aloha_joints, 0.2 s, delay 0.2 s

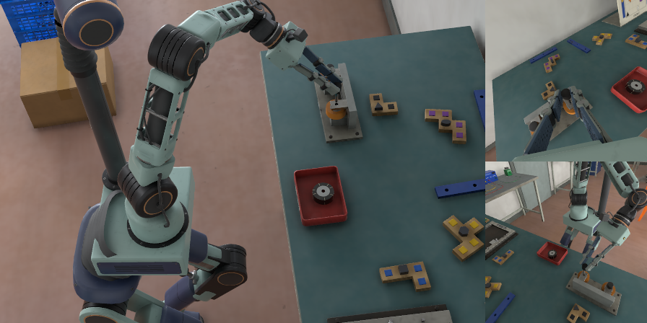R joints -33 18 31 109 -67 65 114, 456 321 979, 72 -20 -66, -27 -96 0, 21. Torso joints 222. Base. Camera 393 -1028 2455, -8 60 -80, 100 4 -7
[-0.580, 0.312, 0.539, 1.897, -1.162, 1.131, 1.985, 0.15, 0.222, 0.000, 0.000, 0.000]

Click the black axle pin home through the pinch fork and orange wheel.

[-0.593, 0.344, 0.526, 1.927, -1.202, 1.113, 2.047, 0.00, 0.222, 0.000, 0.000, 0.000]
